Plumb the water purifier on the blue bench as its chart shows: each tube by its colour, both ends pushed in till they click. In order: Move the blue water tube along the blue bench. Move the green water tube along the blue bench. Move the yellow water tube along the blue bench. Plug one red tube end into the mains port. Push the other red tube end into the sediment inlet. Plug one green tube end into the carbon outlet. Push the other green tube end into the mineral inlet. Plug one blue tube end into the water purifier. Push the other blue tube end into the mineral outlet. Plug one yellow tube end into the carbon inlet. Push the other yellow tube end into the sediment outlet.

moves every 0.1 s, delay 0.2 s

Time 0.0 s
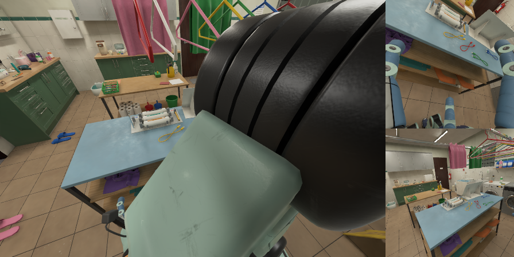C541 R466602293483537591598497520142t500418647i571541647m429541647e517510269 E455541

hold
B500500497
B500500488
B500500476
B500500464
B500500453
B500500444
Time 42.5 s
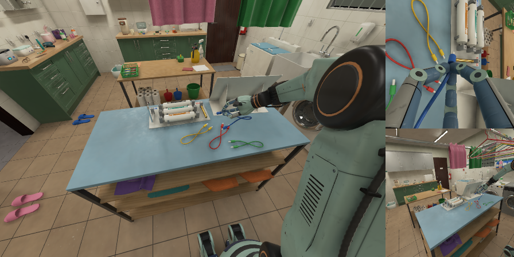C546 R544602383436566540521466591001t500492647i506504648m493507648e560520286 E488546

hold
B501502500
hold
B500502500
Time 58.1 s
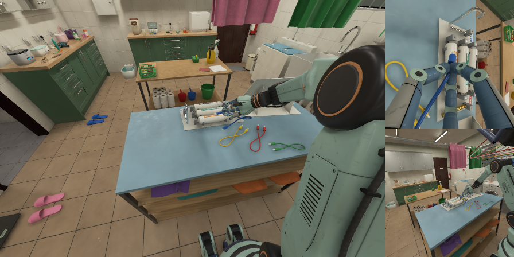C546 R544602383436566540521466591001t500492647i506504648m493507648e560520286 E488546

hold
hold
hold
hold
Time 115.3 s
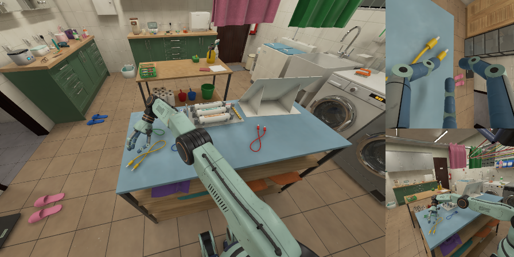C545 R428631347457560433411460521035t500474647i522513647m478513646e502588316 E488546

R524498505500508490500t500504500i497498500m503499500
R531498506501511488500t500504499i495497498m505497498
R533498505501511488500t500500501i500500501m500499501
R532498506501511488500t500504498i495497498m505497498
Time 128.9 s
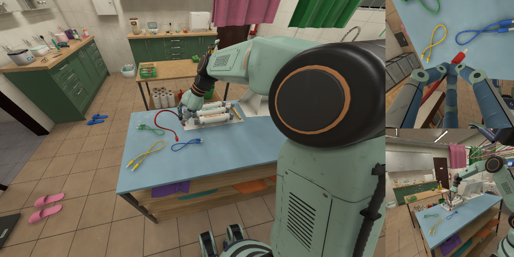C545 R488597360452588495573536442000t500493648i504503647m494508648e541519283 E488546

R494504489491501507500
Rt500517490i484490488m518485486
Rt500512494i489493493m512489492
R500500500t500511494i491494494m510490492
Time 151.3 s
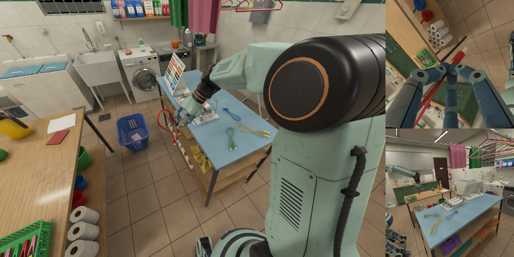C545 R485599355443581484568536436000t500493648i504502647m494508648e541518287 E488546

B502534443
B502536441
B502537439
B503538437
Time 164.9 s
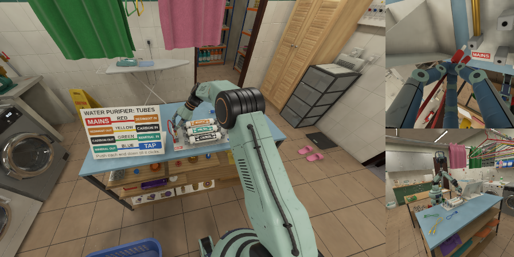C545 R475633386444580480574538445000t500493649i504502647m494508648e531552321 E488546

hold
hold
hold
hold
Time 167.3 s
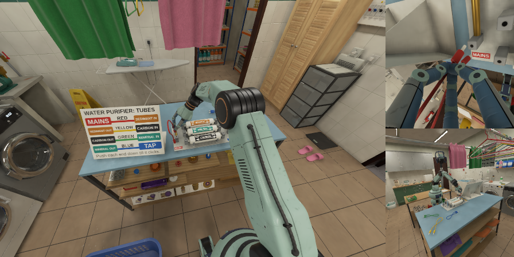C545 R475633386444580480574538445000t500493649i504502647m494508648e531552321 E488546

hold
hold
hold
hold
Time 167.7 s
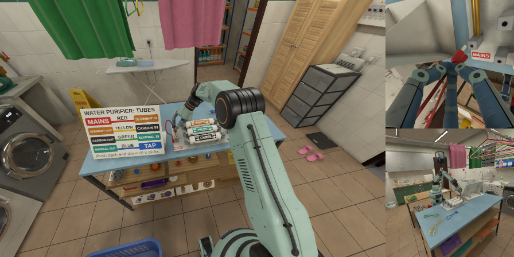C545 R475633386444580480574538445000t500493649i504502647m494508648e531552321 E488546

hold
hold
hold
hold
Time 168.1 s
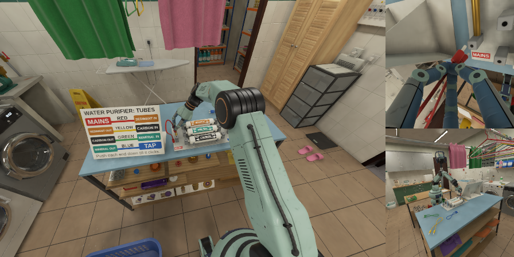C545 R475633386444580480574538445000t500493649i504502647m494508648e531552321 E488546

hold
hold
hold
hold
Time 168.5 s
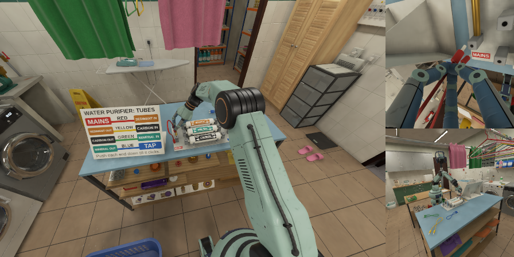C545 R475633386444580480574538445000t500493649i504502647m494508648e531552321 E488546

hold
hold
hold
hold
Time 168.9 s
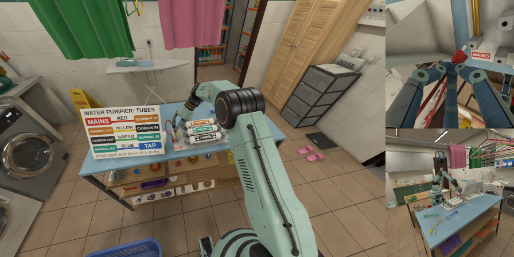C545 R475633386444580480574538445000t500493649i504502647m494508648e531552321 E488546

hold
hold
hold
hold
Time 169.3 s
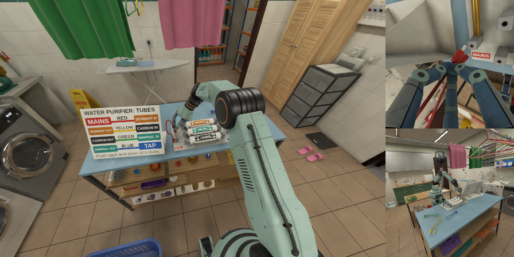C545 R475633386444580480574538445000t500493649i504502647m494508648e531552321 E488546

hold
hold
hold
hold
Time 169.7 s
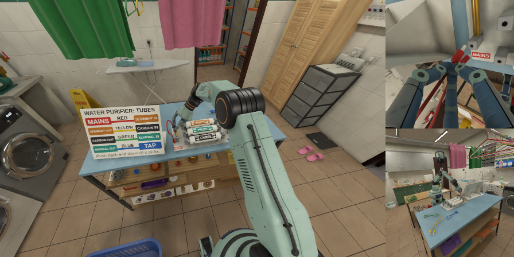C545 R475633386444580480574538445000t500493649i504502647m494508648e531552321 E488546

hold
hold
hold
hold
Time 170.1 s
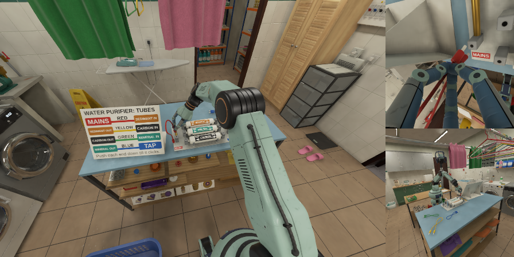C545 R475633386444580480574538445000t500493649i504502647m494508648e531552321 E488546

R502503501495500502500
R505506502490499504500
R506508502488499504500
R505507501489499504500
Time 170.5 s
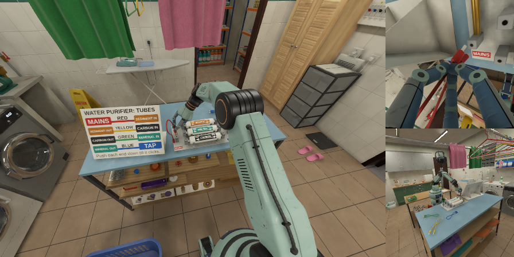C545 R476634387442577473574536443000t500493649i504502647m494508648e532557324 E488546

R503504500493499503500
R501502500
hold
hold
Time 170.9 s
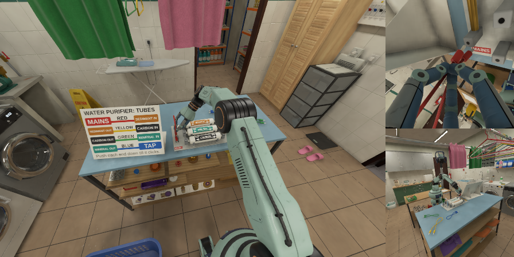C546 R478636386439571465573533440000t500493649i504502647m494508648e533564328 E488546

hold
hold
hold
hold
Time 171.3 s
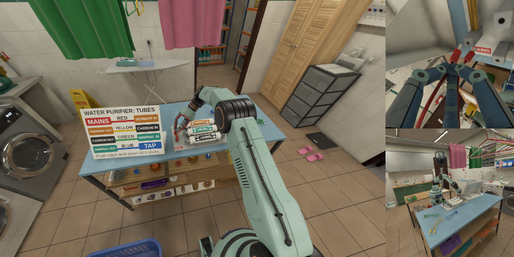C546 R478636386439571465573533440000t500493649i504502647m494508648e533564328 E488546

hold
hold
Rt500512494
hold
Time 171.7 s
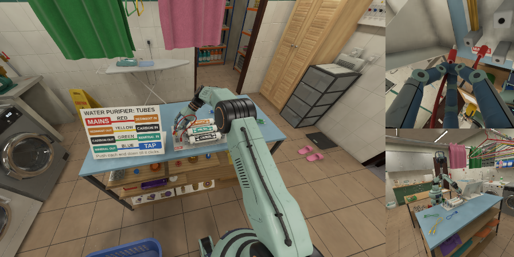C545 R478636386439571465573533440000t500492649i504502647m495508648e533564328 E488546

hold
R506503501
R512507502
R509507501
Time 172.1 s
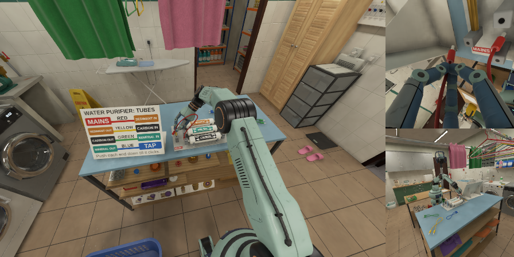C545 R479637387439571465573533440000t500492649i504502647m495508648e533565328 E488546

R502504499
R498503497
R497503496
R498503496
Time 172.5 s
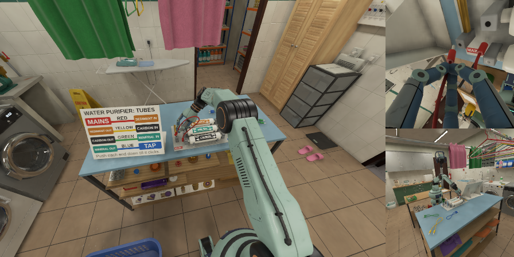C545 R480639386439571465573533440000t500492649i504502647m495508648e534565329 E488546

R498503497499500499500
R497502501497501496500
R496501504495501493500
R495500505494500492500
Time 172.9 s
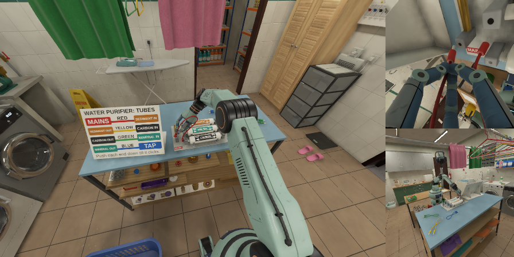C545 R479640386441572464574530439000t500492649i504502647m495508648e533566329 E488546

R495500505494500491500
R495500505495500491500
R495500505495500492500
R497500503497500495500
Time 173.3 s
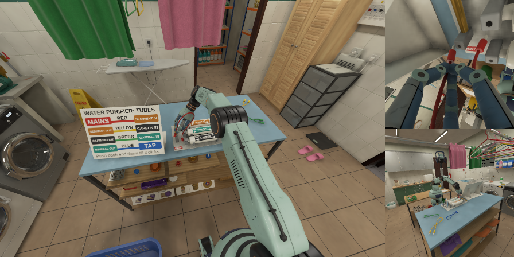C545 R478640387450576458576515437000t500492649i504502647m495508648e529576331 E488546

R499501501499500498500i490494494m511489492
Rm510489493
hold
hold
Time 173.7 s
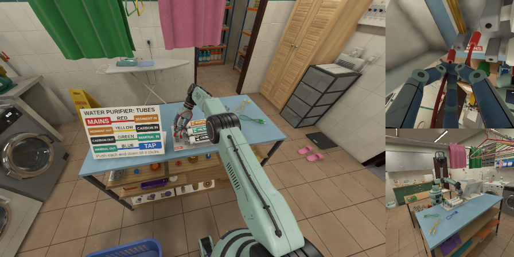C545 R477641388454577456577509437000t500492649i504502647m495508648e528583333 E488546

hold
hold
hold
hold
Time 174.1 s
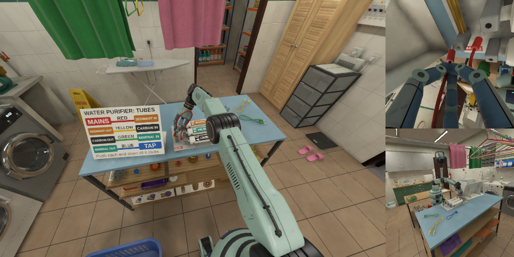C545 R477641388454577456577509437000t500492649i504502647m494508648e528583333 E488546

hold
hold
hold
hold
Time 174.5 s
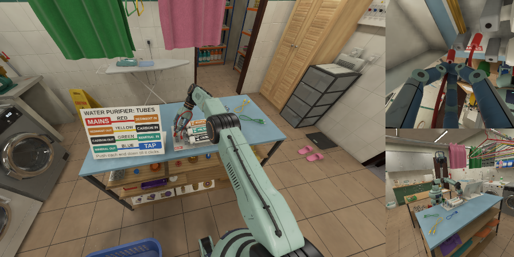C545 R477641388454577456577509437000t500492649i504502647m494508648e528583333 E488546

hold
hold
hold
hold
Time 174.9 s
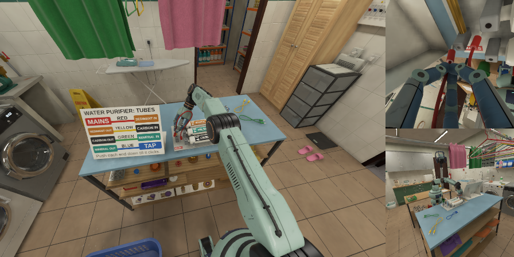C545 R477641388454577456577509437000t500492649i504502647m494508648e528583333 E488546

hold
hold
hold
hold
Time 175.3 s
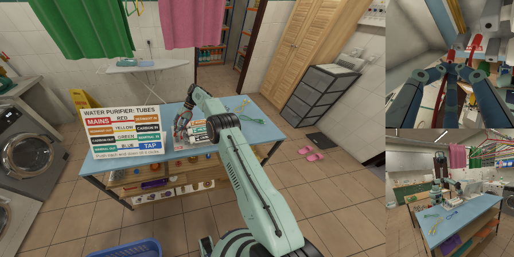C545 R477641388454577456577509437000t500492649i504502647m494508648e528583333 E488546

hold
hold
hold
hold
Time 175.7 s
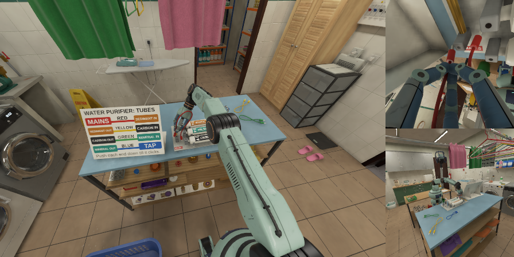C545 R477641388454577456577509437000t500492649i504502647m494508648e528583333 E488546

hold
hold
hold
hold
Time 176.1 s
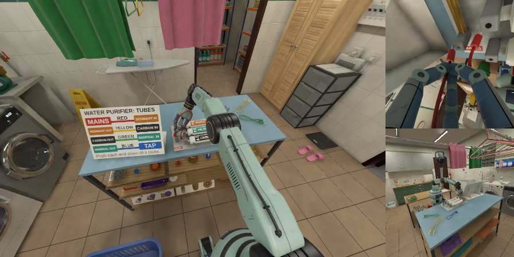C545 R477641388454577456577509437000t500492649i504502647m494508648e528583333 E488546

hold
R500496500
R500493500500500499500
R501491501501500496500
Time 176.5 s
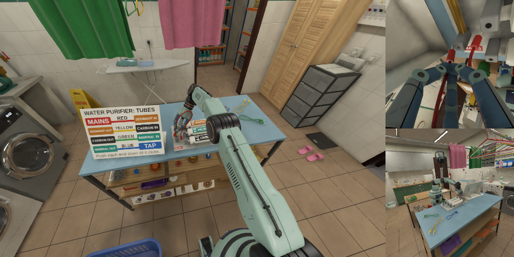C546 R477640388454577456577509437000t500492649i504502647m494508648e528583332 E488546

R502491502503501492500
R503491502504501489500
R503491502504500489500i489494493m512488491
R501494501503500493500i490494494m511489493
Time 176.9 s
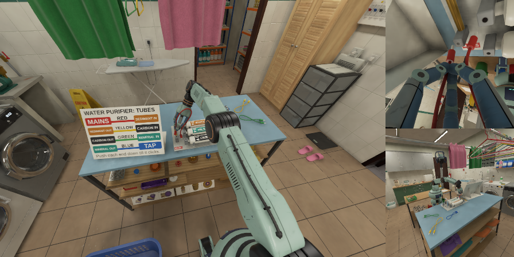C545 R478636389462583459577504436000t500492649i504502647m494508648e526580331 E488546

hold
hold
Rm511489492
hold
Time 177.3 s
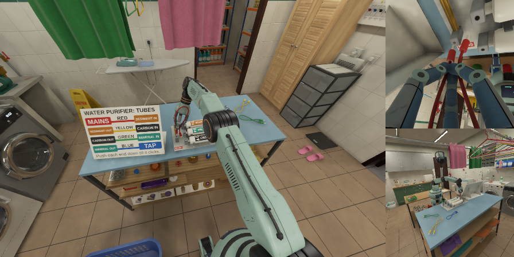C545 R479635389467586461577500436000t500492649i504502647m494508649e524578331 E488546

hold
hold
R500504501
R500507501
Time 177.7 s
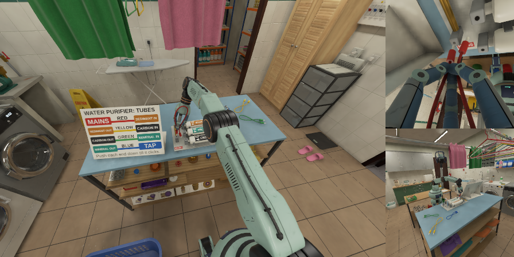C545 R479635389467586461577500436000t500492649i504502647m494508648e524578331 E488546

R499506500
R499503498
R498503497
R498503496
